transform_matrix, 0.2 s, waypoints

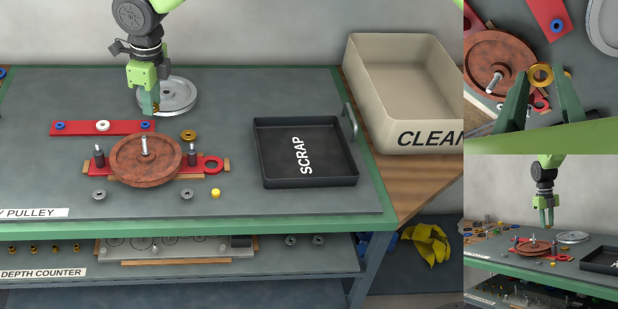R 988 10 111, 0 0 -100, 10 -99 0, 32. Camera 567 758 775, 21 -70 -68, -94 -33 4
matrix: 0.995 0.101 -0.005 0.988 0.101 -0.995 0.004 0.010 -0.004 -0.005 -1.000 0.111; gripper: 0.032

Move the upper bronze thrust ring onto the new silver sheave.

matrix: 0.995 0.102 -0.002 1.003 0.102 -0.995 0.001 -0.042 -0.002 -0.001 -1.000 0.096; gripper: 0.000
